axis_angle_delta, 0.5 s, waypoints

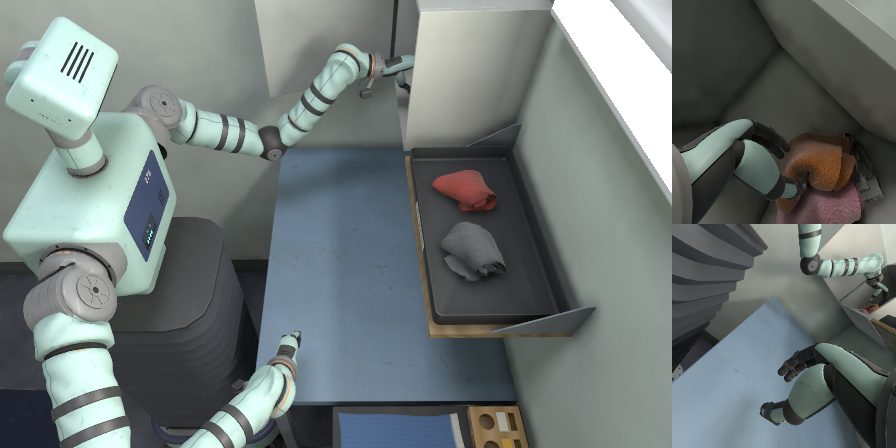R 340 -176 102, 4 20 -98, 18 96 21, 40, tips 13 13 104, 17 65 105, 4 66 105. L 662 380 430, 68 2 -73, -72 -15 -68, 38, tips 13 -14 104, 18 -64 105, 3 -64 105. Base. Camera 468 -588 1072, -2 63 -77, 100 1 -2

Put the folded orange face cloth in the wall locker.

right position: 0.0 0.0 0.0; rotation: 1.00 0.06 0.01 0.1; gripper: 4.0; thumb: 0.0 0.0 0.0; index: 0.0 0.0 0.0; middle: 0.0 0.0 0.0
left position: -6.6 -0.6 3.7; rotation: 0.94 0.35 0.02 5.1; thumb: 0.0 0.0 0.0; index: 0.0 0.0 0.0; middle: 0.0 0.0 0.0
